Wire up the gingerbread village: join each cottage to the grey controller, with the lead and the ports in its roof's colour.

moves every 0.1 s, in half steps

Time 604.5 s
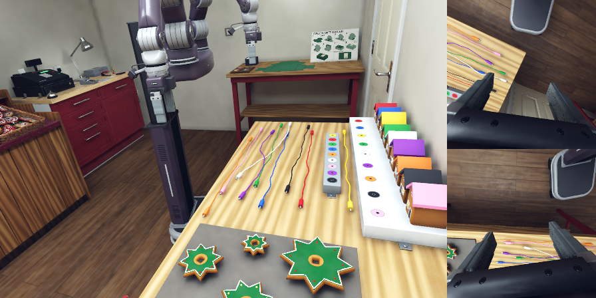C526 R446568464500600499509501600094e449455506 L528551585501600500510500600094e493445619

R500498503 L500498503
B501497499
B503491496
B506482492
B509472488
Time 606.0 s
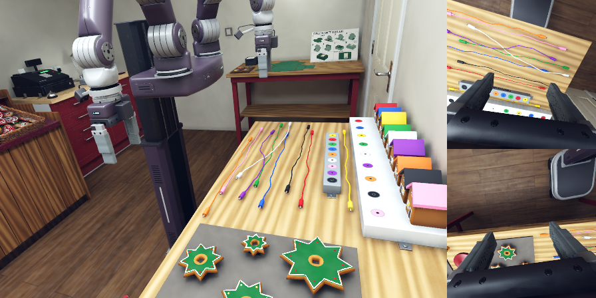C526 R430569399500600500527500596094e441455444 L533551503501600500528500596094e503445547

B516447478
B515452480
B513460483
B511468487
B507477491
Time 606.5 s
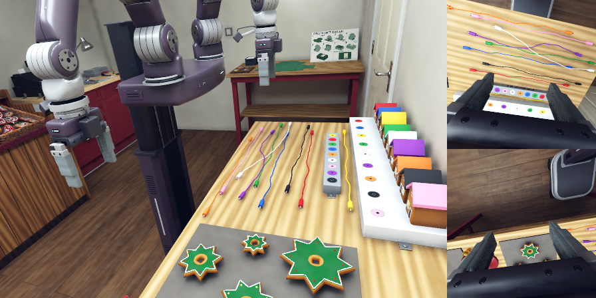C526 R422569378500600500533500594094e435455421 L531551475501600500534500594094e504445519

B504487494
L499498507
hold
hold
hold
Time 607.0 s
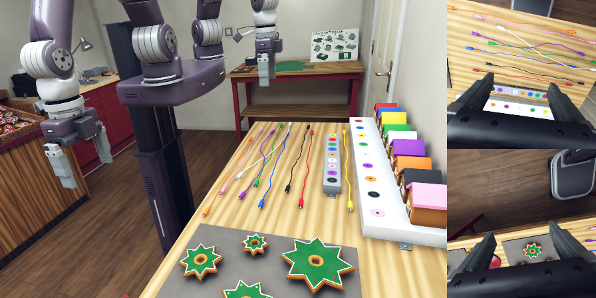C526 R421568378500600499534501594094e434455417 L531551474501600499534500594094e504445515

hold
hold
hold
hold
hold
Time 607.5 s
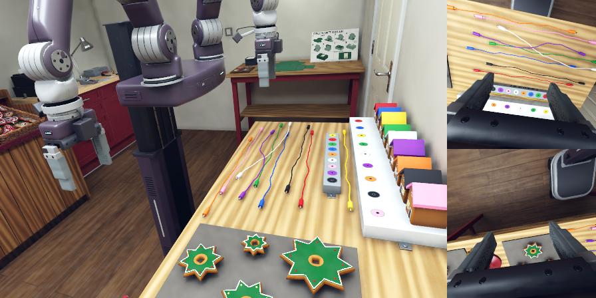C526 R421568377500600500534500594094e434455417 L530551473501600500534500594094e504445515

hold
hold
R500506500e498508499 L500506500e498508499
R499520502e498522499 L499520502e500522500
R500536503e500538500 L500536503e500538500
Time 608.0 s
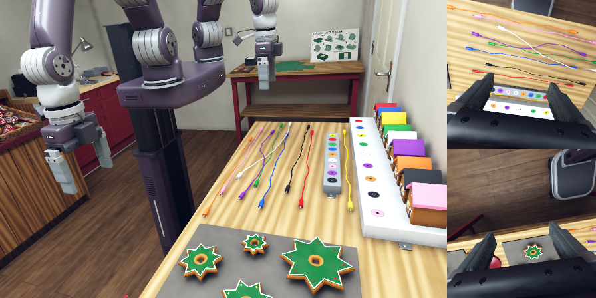C526 R421572377500600500534500594094e434457417 L530554473501600500534500594094e504447515

R500546503e500548497 L500548503e501546498
R500554503e498552493 L500556503e504550493
R500548503e498548496 L500550503e501546496
R500542503e500544497 L502542501e500544500
R500540503e500544500 L500540503e499544502
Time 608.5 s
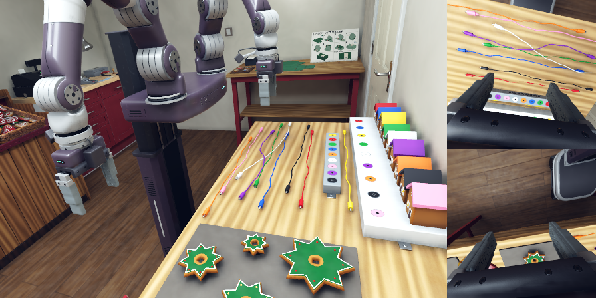C526 R421585377500600500534500594094e433469416 L531567473501600500534500594094e505459514

R500540503e502544501 L500540503e499542502
R500528503e502536507 L500528503e496538505
R500512503 L500512503
hold
hold
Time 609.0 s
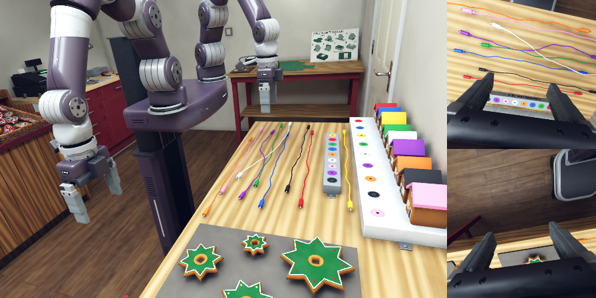C526 R421589377500600500534500594094e434476417 L531572473501600499534500594094e504466515

L499502502
hold
R506500502498502499491 L503500497498500499491
R538502508495510496500 L519500472484498494500
R571504513491518495492 L535500443471496488492
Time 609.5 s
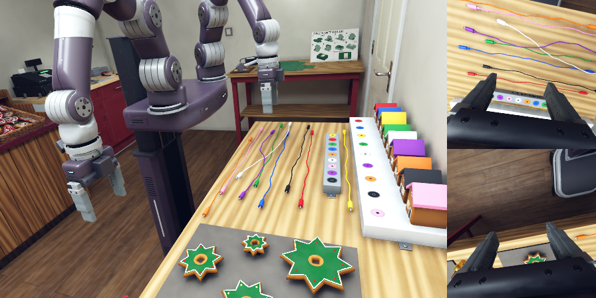C526 R426590378501600497538502592076e435476417 L533572469503600493534506594077e505466515

R589504516488522492500 L548498428465492486500
R591504517488524490491 L555496423464490487491
R591506517488524490500 L562494424462488486500
R589506516488524490491 L570492431463486484491
R591506517488524490500 L578490440467482483500
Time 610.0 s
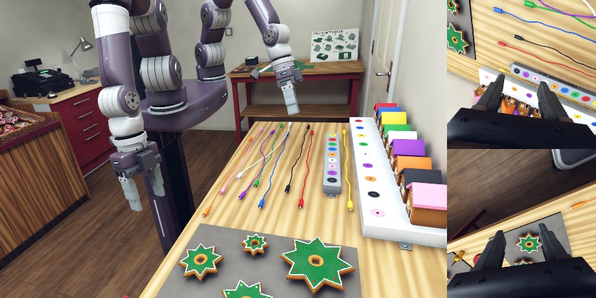C526 R449592381507599486557508582059e446473421 L548571450517592464526531591059e509470512

R589506518488524490491 L584490448469480481491
R591506517488524490500 L593490459470478480500
R589506516488522490491 L600488469474476478491
R586506516489522491500 L599490482478474479500
R584506516491522489492 L599492492481472479491
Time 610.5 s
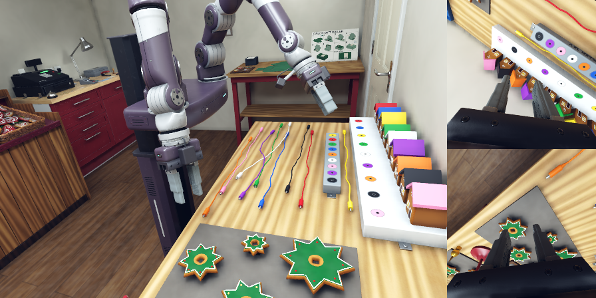C526 R472595385509596474574511567032e457476428 L573569441541577451515547587032e516477508

R582506515489522488500 L600494506485470477500
R585506515488522490491 L602498519488466477492
R588506517488522490500 L603502533493464478500
R589508518488522490497 L601506544496464480496
R589508516488522490500 L597510556497462482500
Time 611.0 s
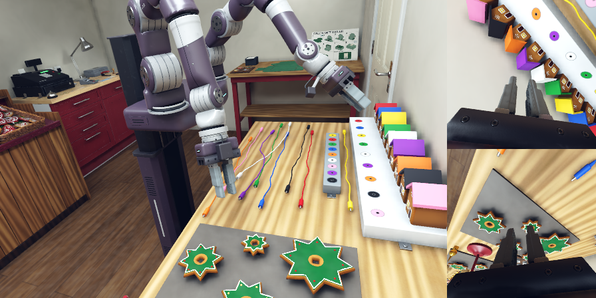C526 R494597389510592462587511549021e469481434 L599570447566564462498553585020e525484505

R589508516488522490500 L590514564500462484500
R588508517489522488500 L580520573505462485500
R588510517489524488500 L572524582508460488500
R588510517488524490500e564530518 L562528590508460491500
R588510517488522490500e561536524 L556532592510460495500
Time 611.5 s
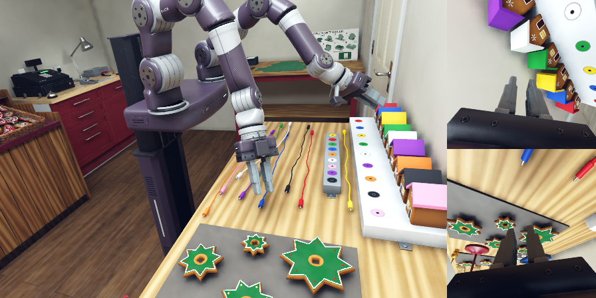C526 R517601393508586450596507528021e485487438 L619577467581558490474550582020e533494505

R588510517488522490500 L546536597513460498500
R585510517488522490500 L533540599513460500500
R587512519488522490500 L522544600513462503500
R587512519488522490500 L513546598513462506500
R585512517489522491500 L505548599513462509500
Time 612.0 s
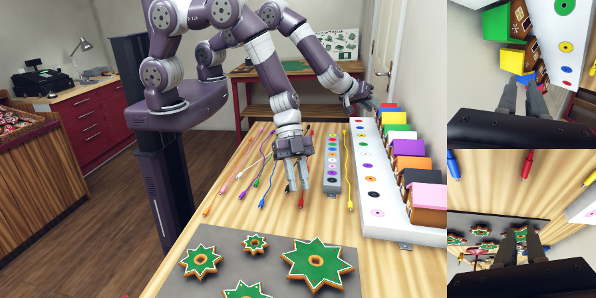C526 R540604397504580440600501508021e502497443 L627588491576560524446540574020e541504506

R585512517489522491500 L493552597514464512500
R584512516488520490500 L483554594513464516500
R584514516488520490500 L477554588511464518500
R584514516488522490500 L470554585510466519500
R585514517489522491500 L464556579509468521500
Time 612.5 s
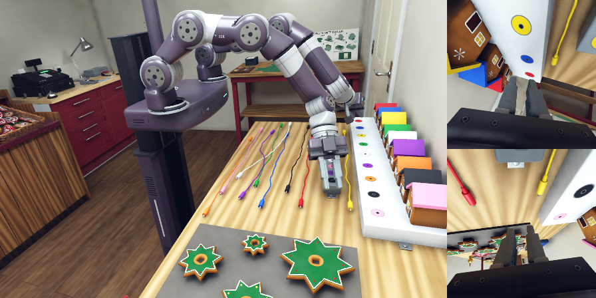C526 R562608401496574432599493487021e517512449 L622603514555566551420523556020e547515510

R576512515489518491500 L461550567507472522500
R563510512491516492500 L463542553504476520500
R539506507494510495500 L473526532502484513500
R514500502
hold
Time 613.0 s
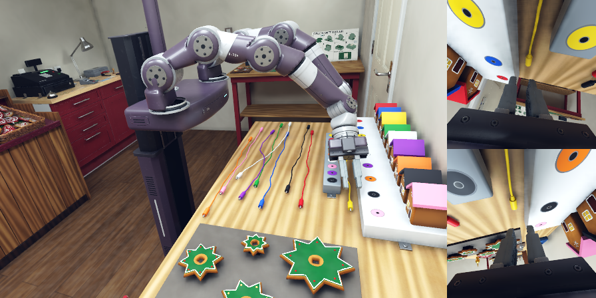C526 R574610404492570429597489478021e524526452 L616611524539570559411512544020e550521512

L497496500
hold
hold
hold
R497496500 L497496503
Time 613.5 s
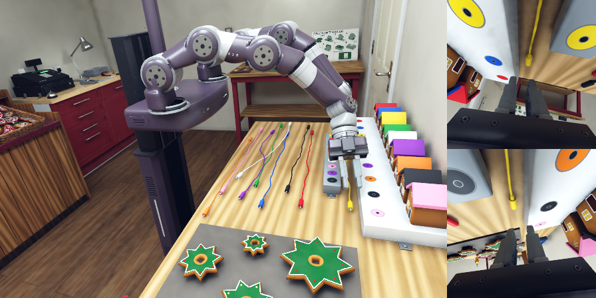C526 R573610404492570429597489478021e524526452 L616611524539570559411512544020e550521512

hold
hold
L497498500
hold
R499508504 L499506502
R501530511498498499500 L501524508
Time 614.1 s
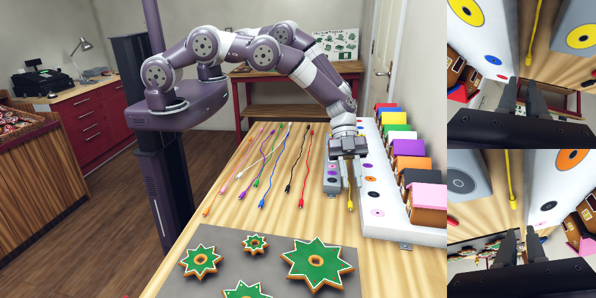C526 R573611404492570429597488478021e524527452 L616611524539570559411512544020e551521512

R501546514 L501540511
R501544511 L501540508
R499534504 L497534503
R497528500 L497530500
R496526499 L496528499
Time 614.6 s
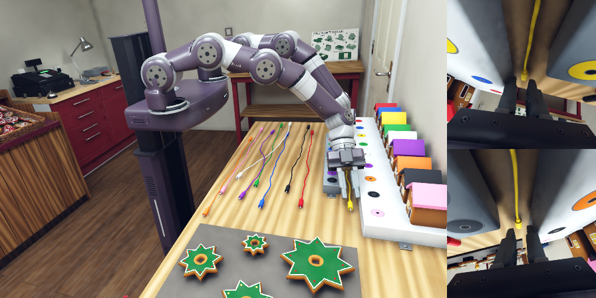C526 R574621406493570429597488479021e525536453 L617621525539570560411512544020e552530513

R497522500 L497520500
R497516500 L499512502500500500500
R499506502 L497506503
hold
hold
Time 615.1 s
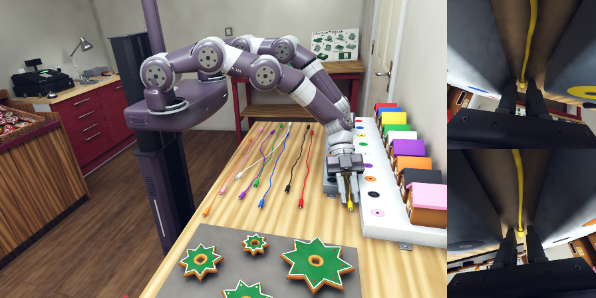C526 R574624406493570429597488479021e525540453 L617623525539570560411512544020e552533513

R497500497 L499500504
R497498497 L499498507
R495500496 L499500507
R497502497 L499502504
L499504502
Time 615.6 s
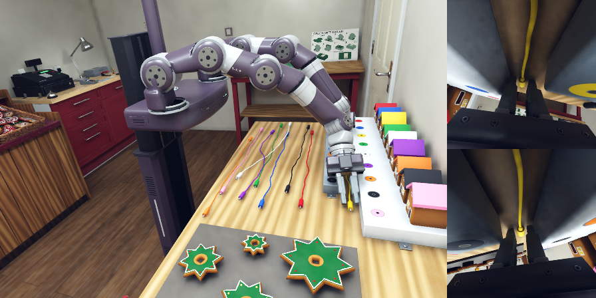C526 R574624405493570429597488479021e525539453 L617623526539570560411512544020e552533513

hold
hold
R498504499500500500479 L499504502500500500480
hold
R500502497
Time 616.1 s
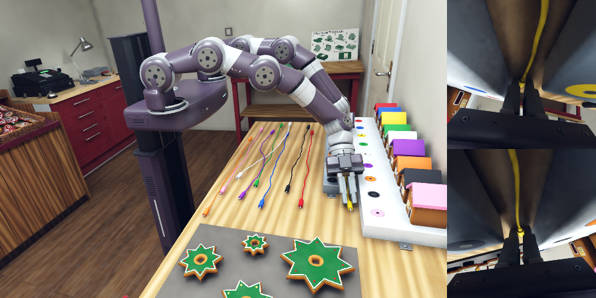C526 R573625406493570429597488479012e525540453 L616624526539570560411511544012e552534513

hold
hold
hold
R498472499 L502472501
R500440500500500497500 L502440501498500499500
R505420512502504491500 L497416497493494496500
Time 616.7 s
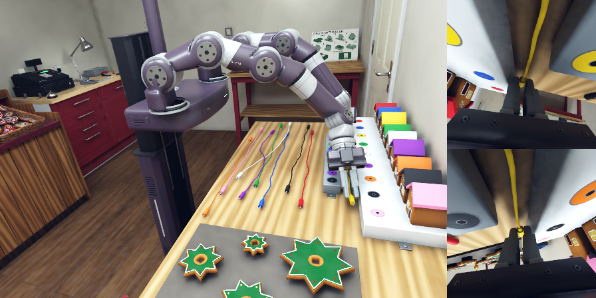C526 R574617405494570429597486479012e525534453 L617616526539571559411512544012e552528513

R506424526506508484500 L488414495485490493500
R510434535511510475500 L484420494478486489500
R513446537513512469500 L484430491474482488500
R516452540514512468500 L483440489472482487500
R519454542514512468500 L483444489472482487500
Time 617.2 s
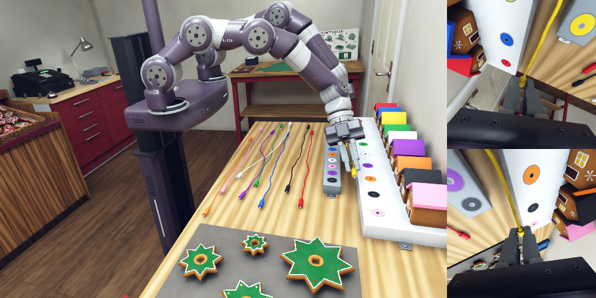C526 R578602415506577436588466468012e521515456 L614598523540578548409530528012e548505516

R522456548516510466500 L482448487471482488500
R524458552516510466500 L480452486468484488500
R526458556517510467500e477470517 L479458485468486488500e488466511
R529460562517510467500 L477462483467486490500e476448522
R531464566519508469500 L477470483467486493500e479454522
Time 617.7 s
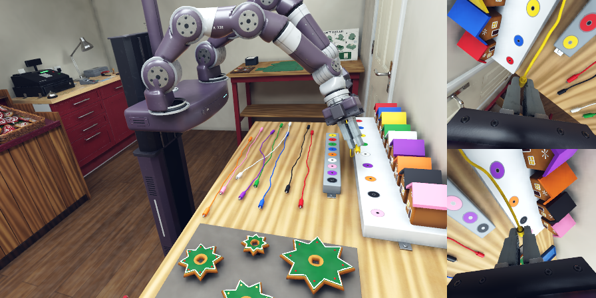C526 R586592429525581447572447454012e515505461 L609587519543585530410544504012e541490522

R535466570520506467500 L479474485467486493500e482460521
R536474572522506468500 L479486485467488493500e483470520
R537474576522506468500 L480488483467488493500e485472521
R541478582523506470500 L479494482465488494500e487478518
R542482583525506471500 L480498483466488497500e493484518
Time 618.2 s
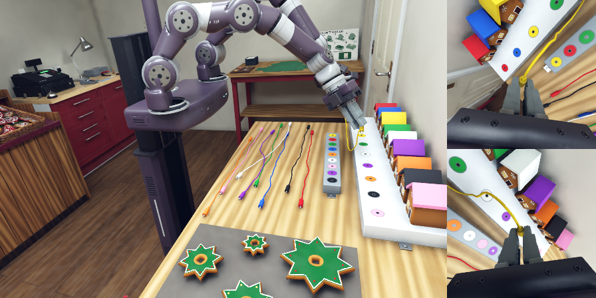C526 R596586449545580460553441439012e512501467 L604584515546589509414546480012e536481527

R544488585526506472500 L482502484466488497500e494486519
R545494586528506474500 L483502486466488497500e497490519
R542500586531506476500 L483504486466488497500e497494519
R542500586532506478500 L483504486466488500500
R542502583532508480500 L480510486465488501500
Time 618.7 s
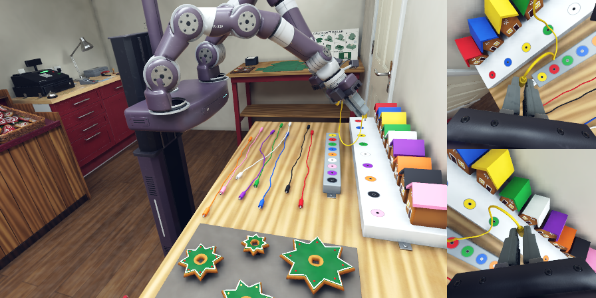C526 R608585472560577478536450421012e513505473 L600585511547587486417538458012e535479532

R540504579533508483500 L482514487465488501500
R534508574534508485500 L479522490465488501500
R532514567536510486500 L482528490465486501500
R527522557536512489500 L487532491466486503500
R524528549535512490500 L488534492466486505500
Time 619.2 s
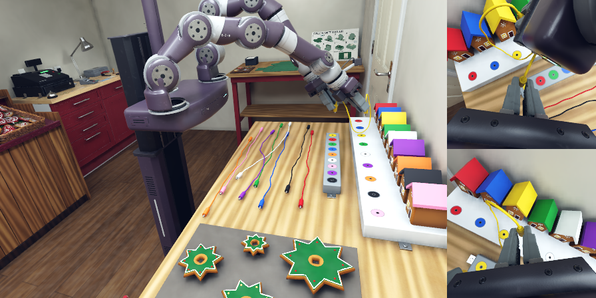C526 R617589490567574495522473406012e517514478 L598591508548580465423520439012e528490539

R519534537535512493500 L490534494466488505500
R512538526535514493500 L492538494468488504500
R504546514532516496500 L493546496472488502500
R499554504527514496500 L494552498476488500500
R496558499517508499500e511540496 L496556499486492501500e510538503
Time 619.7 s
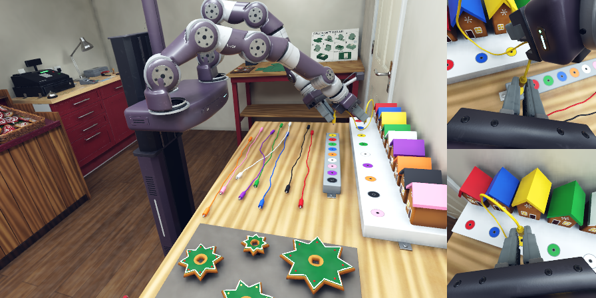C526 R620601495570571506510499400012e520524478 L597603508550571451430501429012e530503542

R497552497e507518498 L496550499494498500500e518546500
R497532497 L496530499
L496510499
hold
R494496500
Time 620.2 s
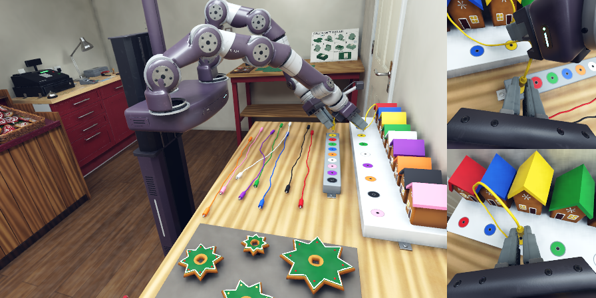C526 R620606495570571507510500400012e522527478 L597609507550571450430500429012e532509542

hold
hold
hold
hold
L497498497
hold
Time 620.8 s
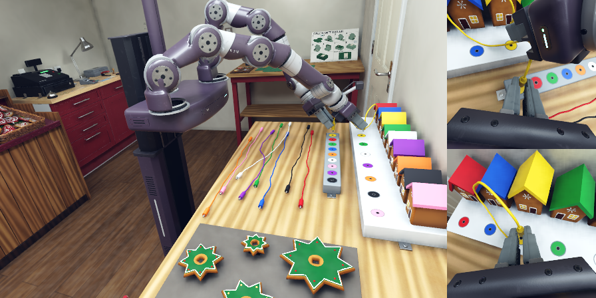C526 R619607495570571507510500400012e522528478 L597609507550571450430500429012e532509542

L497498497
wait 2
R495510503500500497500 L497508503498500499500
R491522508498500496500 L498518506495500496500
R492526506497500497500 L497520503
R496520502 L497518503
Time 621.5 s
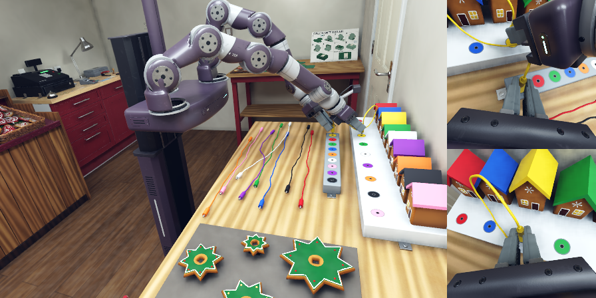C526 R619610496571570506510498400012e520533479 L597612508551569449430499429012e533512543

R496518499499500502500 L497518500502500501500
R494520498500500503500 L494520500503500503500
R491526498500500506500 L493524502505500504500
R491530498499500507500 L493528502505500507500
R491528498 L493524502
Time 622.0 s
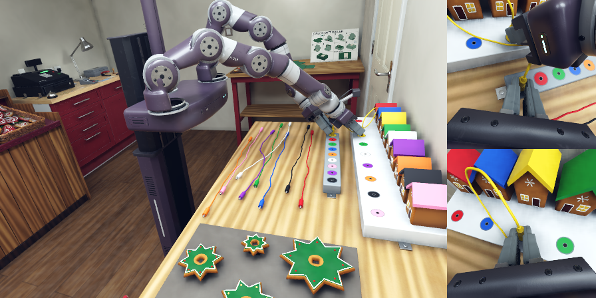C526 R619613497571570506510499400012e521536479 L597615508551569449429500429012e534515543

hold
R493522496
hold
L492522503
L492524503
L492528503506500508500
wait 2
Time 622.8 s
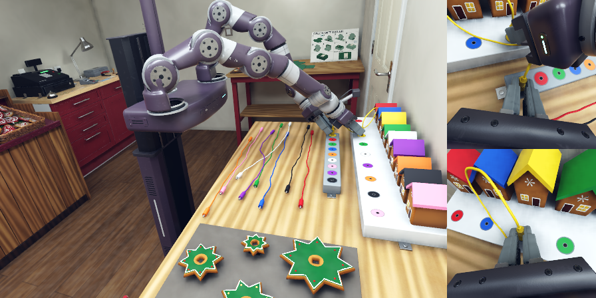C526 R619614497571570506510499401012e521536479 L597616508551569449429500429012e534516543

hold
R494510498499502504500e491510498 L494512500502498504500e507508495
R497498497500502500510 L497502500499498502510e497498500
R498496499498500499500 L497498500e500498500
hold
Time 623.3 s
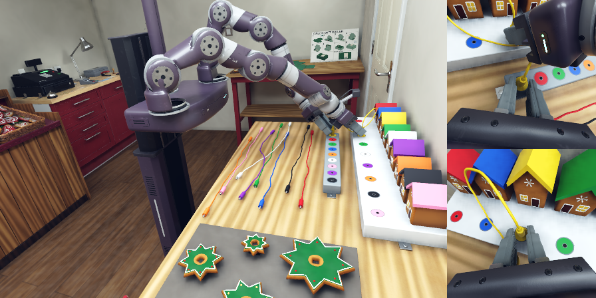C526 R619613497571570506510498400022e519538479 L597616508551569449430499429022e534515543

hold
R493490499 L494492500
R480462496496498502500 L485462508504502498500
R468432494492494503500 L477428517508506494500
R467422493484490507500 L477420520518512489500
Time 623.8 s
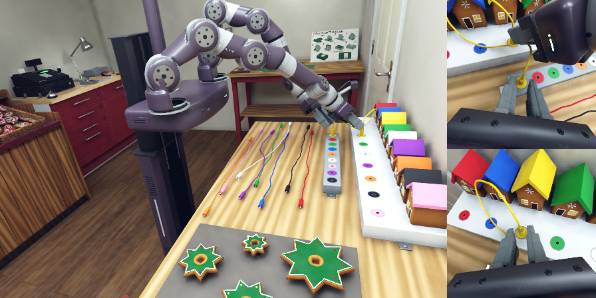C526 R615604496570571505512494401022e517530479 L594606511552570450428504431022e530508544

R468430491476484513500 L483430517527516486500
R475440486470482517500 L491440513532518488500
R477446483469482518500 L494442510533516486500
R474450478469484521500 L494444510534514487500
R468448473469486521500 L491446511536514489500
